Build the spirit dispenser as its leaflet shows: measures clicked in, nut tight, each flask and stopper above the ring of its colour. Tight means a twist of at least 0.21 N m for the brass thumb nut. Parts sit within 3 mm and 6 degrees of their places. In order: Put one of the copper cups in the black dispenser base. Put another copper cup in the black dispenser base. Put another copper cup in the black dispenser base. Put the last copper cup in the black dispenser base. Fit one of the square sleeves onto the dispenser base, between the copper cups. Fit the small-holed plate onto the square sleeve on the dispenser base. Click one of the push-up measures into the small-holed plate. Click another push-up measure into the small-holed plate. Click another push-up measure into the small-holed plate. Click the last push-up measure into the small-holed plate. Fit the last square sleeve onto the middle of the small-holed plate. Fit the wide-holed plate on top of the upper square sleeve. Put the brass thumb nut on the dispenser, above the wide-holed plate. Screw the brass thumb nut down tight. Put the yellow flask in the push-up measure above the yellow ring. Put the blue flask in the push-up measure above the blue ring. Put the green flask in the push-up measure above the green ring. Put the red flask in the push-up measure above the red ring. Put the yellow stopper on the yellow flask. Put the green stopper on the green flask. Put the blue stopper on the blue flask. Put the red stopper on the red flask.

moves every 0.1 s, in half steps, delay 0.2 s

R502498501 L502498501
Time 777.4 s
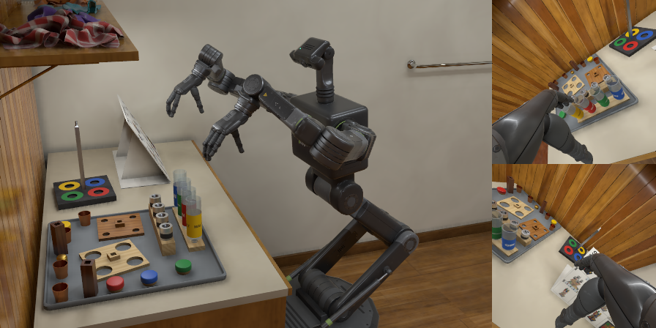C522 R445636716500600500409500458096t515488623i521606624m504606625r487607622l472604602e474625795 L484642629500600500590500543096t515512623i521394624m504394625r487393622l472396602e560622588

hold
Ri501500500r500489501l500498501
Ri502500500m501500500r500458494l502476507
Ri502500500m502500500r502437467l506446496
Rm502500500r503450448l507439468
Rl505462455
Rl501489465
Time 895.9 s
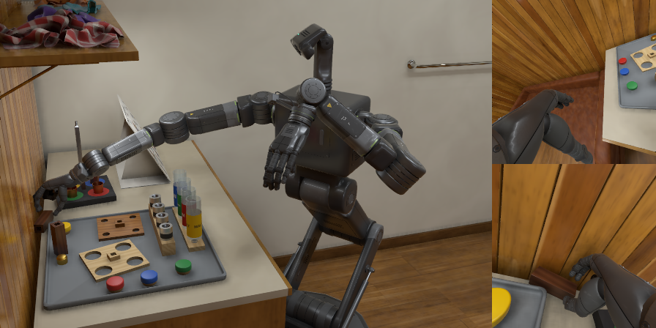C522 R336700639470592473405468497038t515520624i524574625m506573625r490540566l478539560e437645697 L523631558500600500558500581096t515512623i521394624m504394625r487393622l472396602e600627561

R502518500
R502510500m500502500
hold
Rm500503500
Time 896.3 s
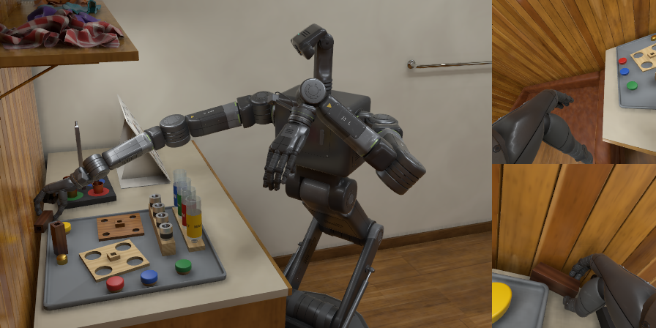C522 R336703639470591473405468497038t515520624i524574625m507572626r490540566l478539560e438647695 L523631558500600501558499581096t515512623i521394624m504394625r487393622l472396602e600627561

hold
Rm500504500
Rt500504501i500495500m500495500
hold
Rt500504500i500494500m500495500
Ri500494500m500494500
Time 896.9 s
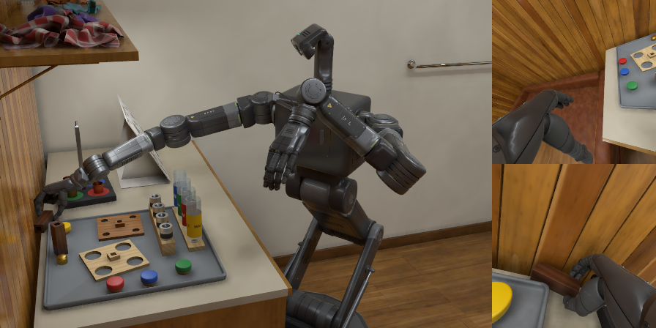C522 R336703639470591473405468497033t515522625i524571626m506570626r490540566l478539560e438648694 L523631558500600500558500581096t515512623i521394624m504394625r487393622l472396602e600627561

Rt500503499i500499499m500498499
Rt500507499i499497499m500497499r500500499l501500499
Rt500512497i499495498m500495497r500500497l501500497
Ri499494499
Rt500507498i500496499m499496498r500500497l501500497
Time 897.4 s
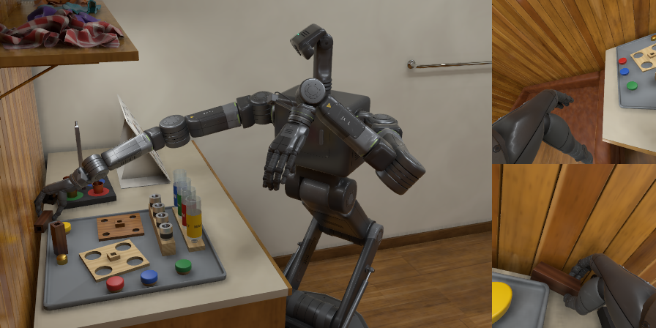C522 R336704639471592473405469497029t515525624i524569625m507568626r490540566l479539559e438648694 L523631558500600500558499581096t515512623i521394624m504394625r487393622l472396602e600627561

Rr500500497l501500497
Rt500507499
Rr500500497l500500498
hold
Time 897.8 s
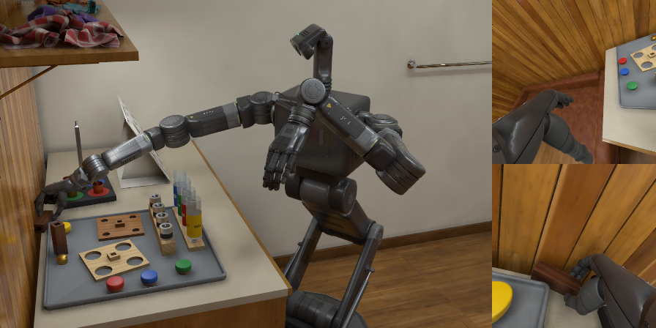C522 R336704639471592473405469497028t515526624i524569625m506568625r490540562l479539556e438648694 L523631558500600500558499581096t515512623i521394624m504394625r487393622l472396602e600627561

R504496503r500501497l500501498
R504496511500502500500e496490511
R505494521500506500500
R507496528500510500500
R512496524500514500500r499501499l500501499
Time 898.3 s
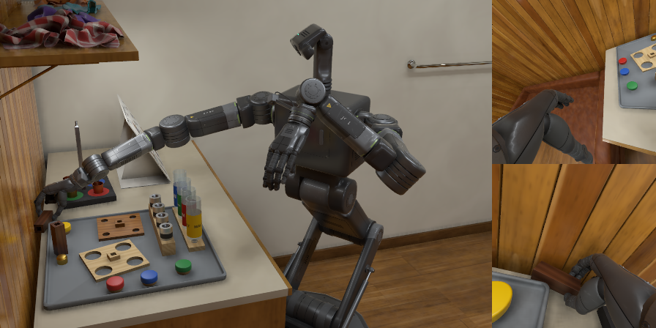C522 R336704639471592473405469497028t515526624i524569625m506568625r491541558l479540553e437647695 L523631558500600500558499581096t515512623i521394624m504394625r487393622l472396602e600627561

R515496521500516500500
R515496517500518500500
R516496513500518500500i499496499r500502499
R517496509500518500500
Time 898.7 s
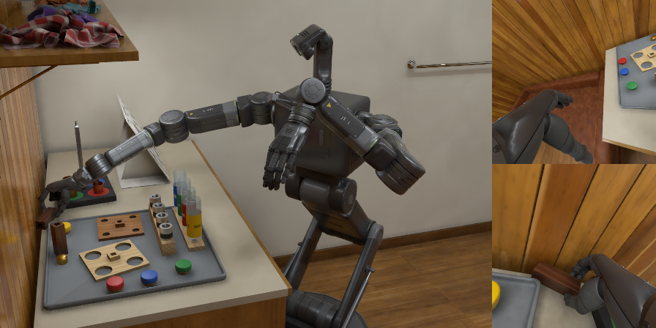C522 R337704644469592476405469506028t515526624i524569625m506568625r490541557l479541552e436645701 L523631558500600500558500581096t515512623i521394624m504394625r487393622l472396602e600627561

R517496509500518500500
R515496509500518500500
R515496507500518500500
R515496507500516500500
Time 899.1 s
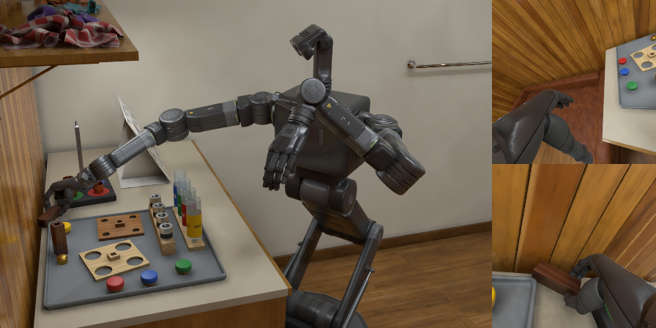C522 R340704647466592480407469518027t515525624i523569625m506567625r490543556l479541551e436645703 L523631558500600501558499581096t515512623i521394624m504394625r487393622l472396602e600627561

R513496504500512500500
R510496504502510500500
hold
R506496501500502500500
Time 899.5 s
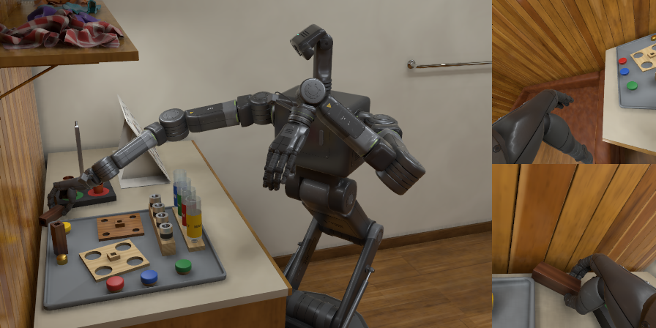C522 R342704648464592484409469528027t515525624i523568625m506567625r490543556l479541551e436645703 L523631558500600500558499581096t515512623i521394624m504394625r487393622l472396602e600627561

R504496503
hold
hold
Rt500504499i500498500m500498500
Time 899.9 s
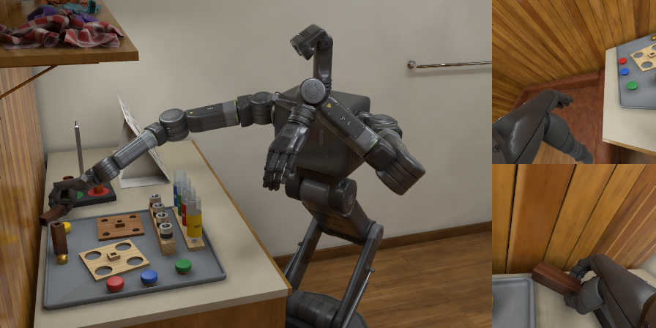C522 R343704648463592485410469530027t515525624i523568625m506567625r490543556l479541551e436645703 L523631558500600500558499581096t515512623i521394624m504394625r487393622l472396602e600627561

R502498498t501500500i500499500m500499500
Rt500499500i500501500m500501500
Rt500498500i500502500m500502500
Rt500498500i500503500m500503500
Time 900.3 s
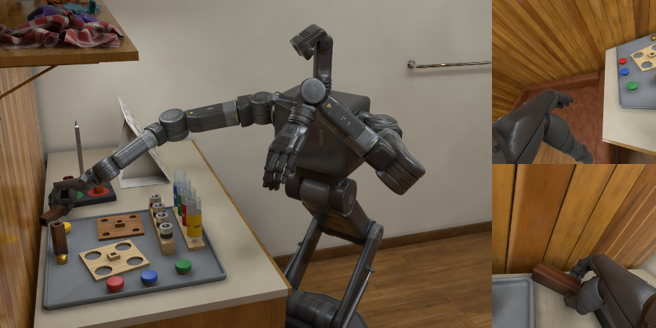C522 R342704648463592485410469530029t515524624i524569625m506568625r490543556l479541551e436645703 L523631558500600500558500581096t515512623i521394624m504394625r487393622l472396602e600627561

Rt500497500i500503500m500503500
Rt500494500i500504500m500504500r500498503l500499502
Rt500493500m500504500r500497504l500498505
Rt500493500i500501500r500498507
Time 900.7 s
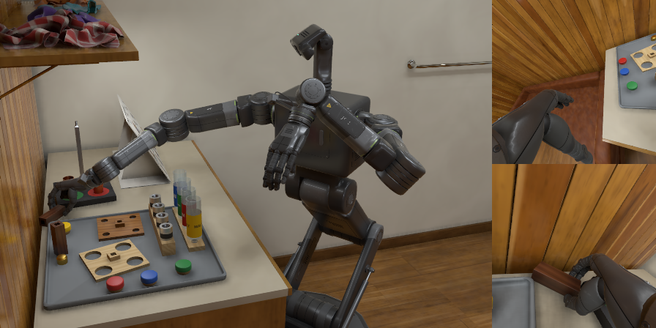C522 R342704648464592485410469530033t515523624i524572625m506571625r490543556l479541551e436645703 L523631558500600500558499581096t515512623i521394624m504394625r487393622l472396602e600627561

Rt500493500
Rr500500504l501500502
hold
R502498500498500500500t499495501r500500502l500500502
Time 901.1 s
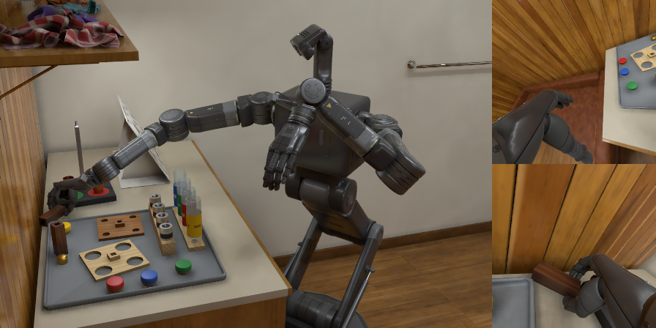C522 R342704648464592485410469530040t515519624i524574625m506575625r490540564l479539557e436645703 L523631558500600500558500581096t515512623i521394624m504394625r487393622l472396602e600627561

R502498502497500495500l500500502
R502498502493500491500
R500498502492500486500
R498498502489500482500
R498498502485498479500
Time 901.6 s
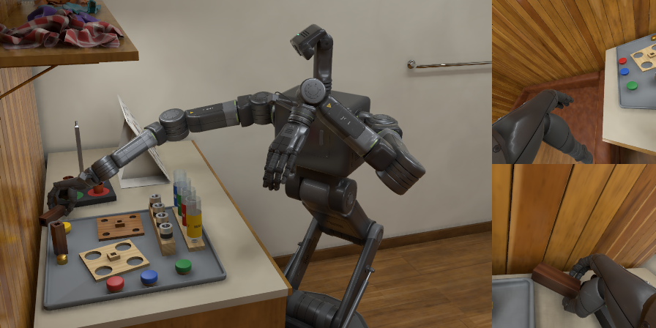C522 R342704648467593483409473531041t515518624i524574625m506575625r490540566l479539559e436644703 L523631558500600500558499581096t515512623i521394624m504394625r487393622l472396602e600627561

R498496502483498479500
R498494502485498481500t500502500
R500494500489500484500t500504500
R502496500492500488500
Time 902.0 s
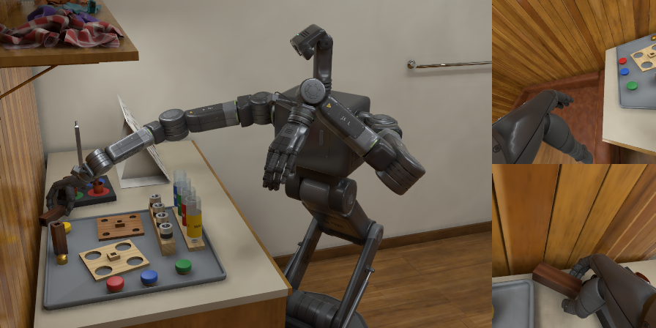C522 R342704648480594474406489532045t515515625i524574625m506575625r490540566l479539559e436644702 L523631558500600500558499581096t515512623i521394624m504394625r487393622l472396602e600627561

R502496500495500493500
hold
hold
R504496501500500500500
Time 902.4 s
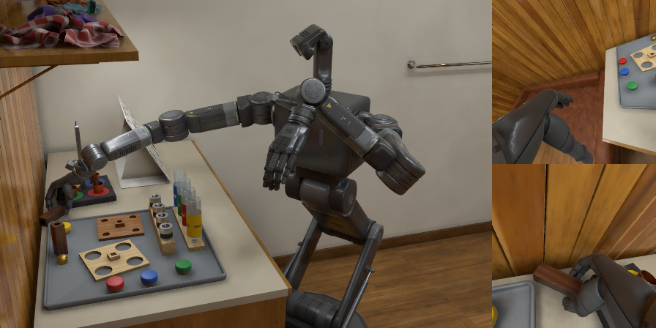C522 R342704648488594468405499532041t515518625i524574625m506575625r490540566l479539559e436644700 L523631558500600500558500581096t515512623i521394624m504394625r487393622l472396602e600627561

hold
Rt500503500i500498500m500497500
Rt500506500i500496500m500495500
Ri500496500
Rt500506500i500496500m500495500
Rt500505500i500496500m500495500
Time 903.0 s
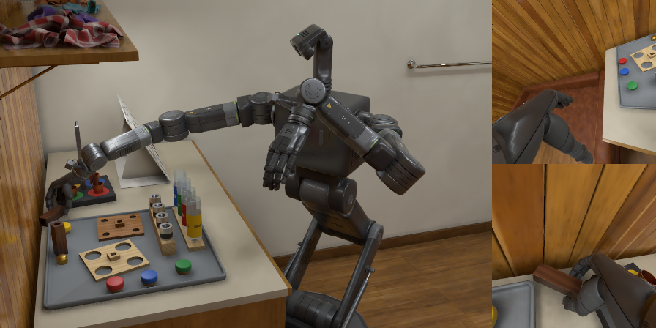C522 R342704648489594468405500532036t515521625i524572625m506572625r490540566l479539559e436644700 L523631558500600500558500581096t515512623i521394624m504394625r487393622l472396602e600627561

Rt500505500i500496500m500495500
Rt500501500i500496500m501500500
Rt500506499i500499500m500498499
Rt501515496i499495499m500494498r500500498l500500498
Rt502522493i499492497m499490496r500500497l501500497
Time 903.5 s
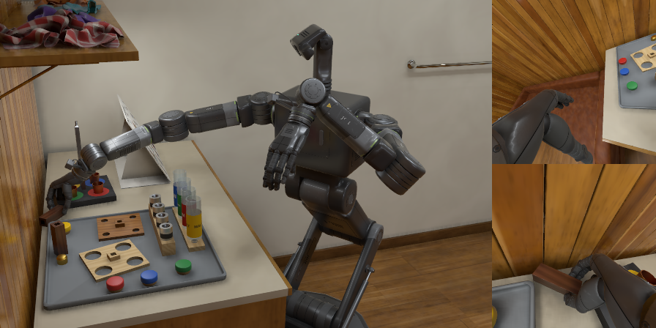C522 R342704648489594468405500532028t515525625i524567626m506568626r490540566l479539559e436644700 L523631558500600500558500581096t515512623i521394624m504394625r487393622l472396602e600627561

Rt502523493i499490497m500489496
Rt502522493i499489497m500487495r500500497l501501497
Rr500500497
Rl500500498
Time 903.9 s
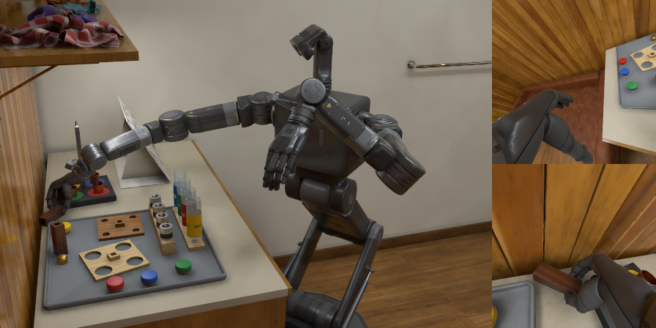C522 R342704648489594468405500532025t515528624i524568625m506568625r490540563l479539556e436644700 L523631558500600500558499581096t515512623i521394624m504394625r487393622l472396602e600627561

Rr500500497l500500498
hold
R502480500
R502454500r500501498l500501498
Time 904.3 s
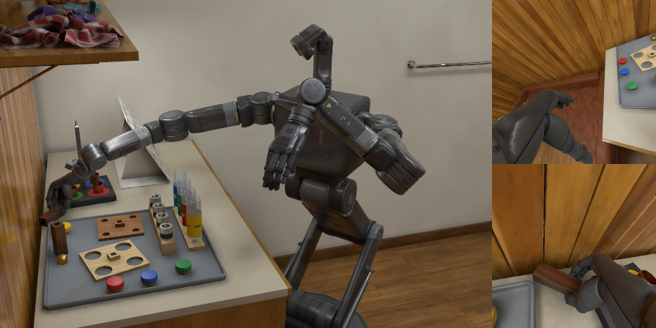C522 R342704648489594468405500532024t515528624i524567625m507567625r490540559l479540553e436644700 L523631558500600500558499581096t515512623i521394624m504394625r487393622l472396602e600627561

R504428503507496497500
R509414506519490493500e495454493
R513408508530486491500r499501499l500501499e499448480
R518406513534484492500e499448484
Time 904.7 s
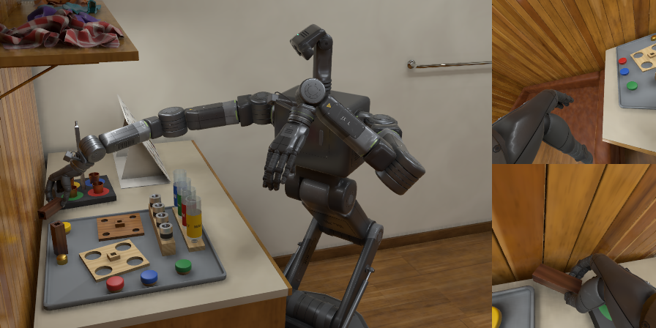C522 R342695648490595470405500531024t515528624i524567625m507567625r490541557l478541551e435641701 L523631558500600500558499581096t515512623i521394624m504394625r487393622l472396602e600627561

R523406518536482492500
R529404523536482492500t503522493r500502499
R528404525536482494500
R528406525537482496500
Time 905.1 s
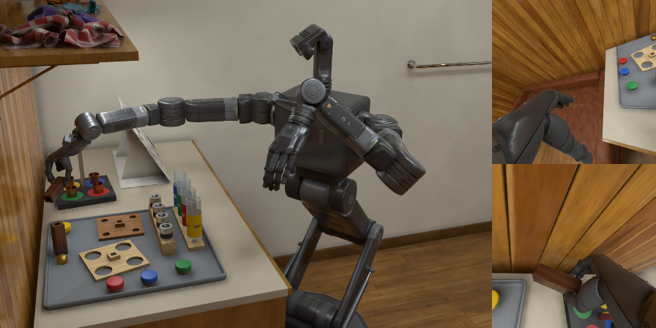C522 R346677652498600493402500519024t515528624i524567625m507567625r490542556l478542551e435631699 L523631558500600501558499581096t515512623i521394624m504394625r487393622l472396602e600627561

R527404523537482496500
R525404519537484496500
R521404518537484498500
R519404518538482500500
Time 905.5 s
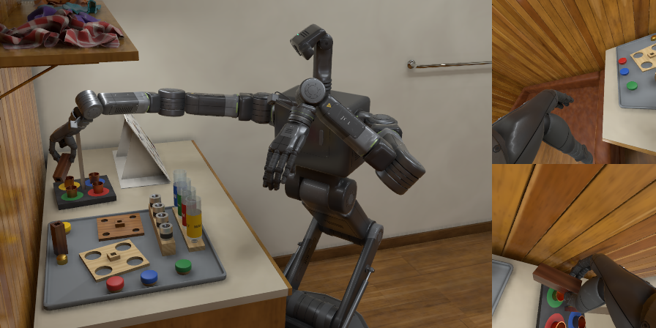C522 R350658658501598518400499507024t516528625i524567625m507567625r490543556l478542551e435622699 L523631558500600500558500581096t515512623i521394624m504394625r487393622l472396602e600627561

R517406517538482500500e512452476 Le500500500
R515408517536484502500
R513412516536484502500
R511416520536484504500
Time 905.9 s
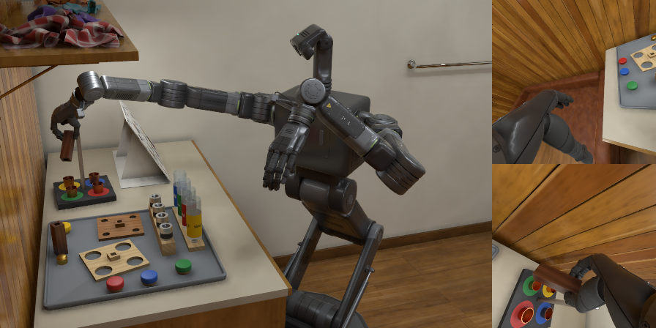C522 R353640662497590543400499495024t516528625i524567625m507567625r490543556l478542551e437614695 L523631558500600500558499581096t515512623i521394624m504394625r487393622l472396602e600627561

R506420521538482504500
R504424525537482506500
R503430531537482508500
R501436539535484510500
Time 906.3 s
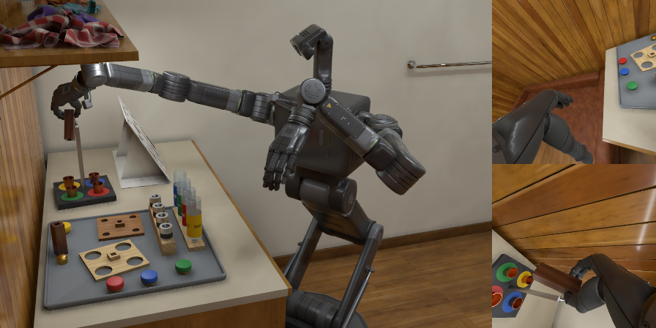C522 R354623667489577563401499483024t516528625i524567625m507567625r490543556l478542551e439606693 L523631558500600500558499581096t515512623i521394624m504394625r487393622l472396602e600627561

R500450547535484510500
R499464555535484510500e495496562
R500482559534484512500
R500500559533484512500
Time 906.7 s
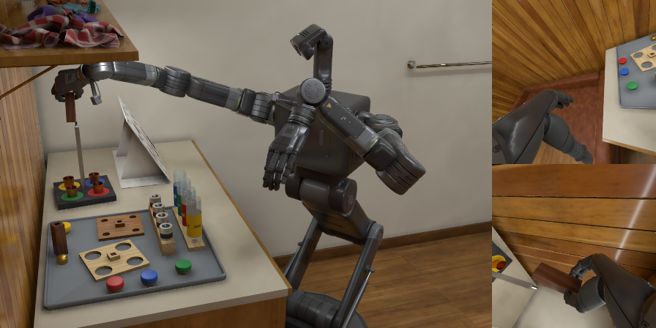C522 R353611675476558578404499471024t516528625i524567625m507567625r490543556l478542551e439604699 L523631558500600501558499581096t515512623i521394624m504394625r487393622l472396602e600627561

R500512547529486511500
R501516531521490508500t501522493m499488496
R504512515513494506500
R505506505
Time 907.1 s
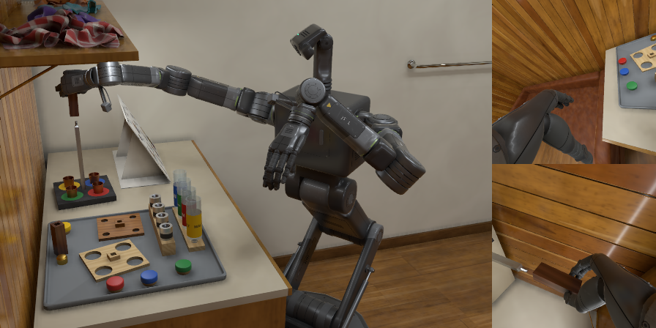C522 R352611686464538585408499461024t516528625i524567625m507567625r490543556l478542551e438606714 L523631558500600500558500581096t515512623i521394624m504394625r487393622l472396602e600627561

R504500501502500500500
R504498501
hold
hold
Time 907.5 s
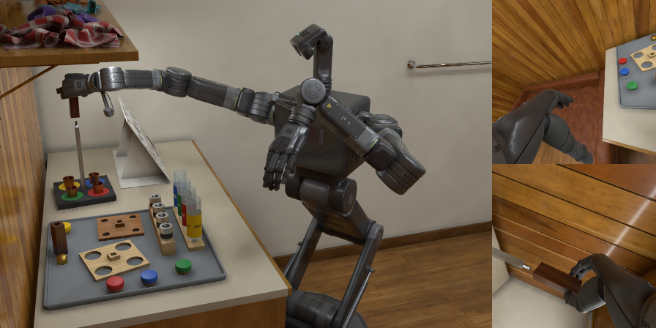C522 R352613687462534586409499460024t516528625i524567625m506567625r490543556l478542551e437608718 L523631558500600501558499581096t515512623i521394624m504394625r487393622l472396602e600627561

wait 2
R504500501500498498500
R504506501503496496500
R504512501
R502516500502498498500
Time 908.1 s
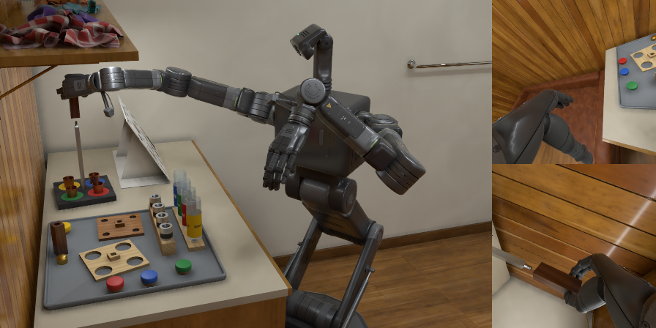C522 R352613687461534586409500459024t516528625i524567625m506567625r490543556l478542551e437608718 L523631558500600500558499581096t515512623i521394624m504394625r487393622l472396602e600627561

R502516498
R504516499
R504516499
R504516501
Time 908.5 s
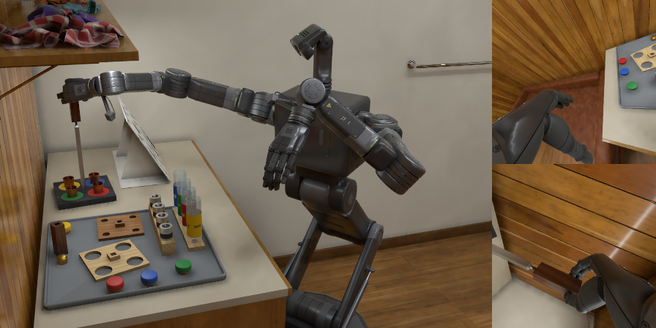C522 R352617687461533586409502458024t516528625i524567625m506567625r490543556l478542551e437610719 L523631558500600500558500581096t515512623i521394624m504394625r487393622l472396602e600627561

R504516501t500522493
R504516501
R504520501
R502526500
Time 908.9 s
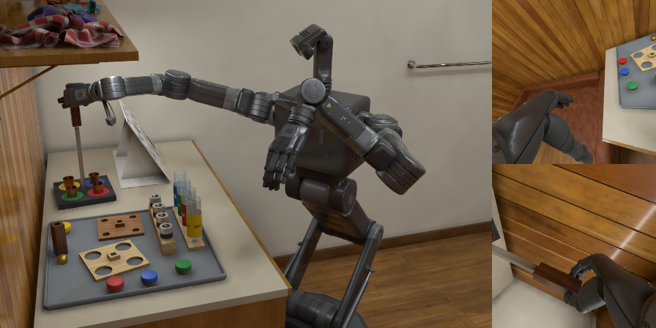C522 R352621687461533586409502458024t515528625i524567625m506567626r490543556l478542551e437611720 L523631558500600500558499581096t515512623i521394624m504394625r487393622l472396602e600627561

R502538502
R504550501e499508504
R504564501
R504572501
